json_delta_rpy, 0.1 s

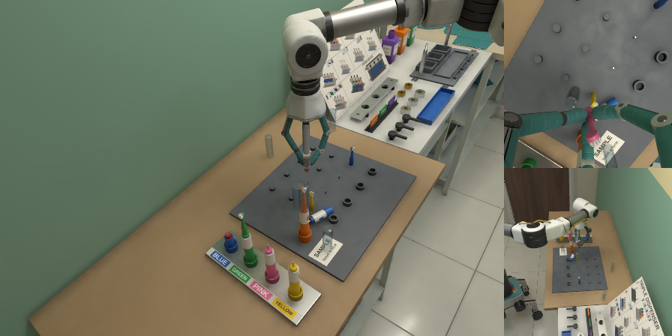R 549 -385 1011, 0 0 -100, -93 37 0, 6, tips 0 -7 198, 10 6 199, -8 5 199. Base. Camera 452 269 1610, 25 -70 -67, -96 -24 -11

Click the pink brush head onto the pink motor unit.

{"arm": {"position": {"x": 10.1, "y": 22.4, "z": 6.5}, "rotation": {"roll": 0.0, "pitch": 0.0, "yaw": -5.7}, "grip": 0.11}}
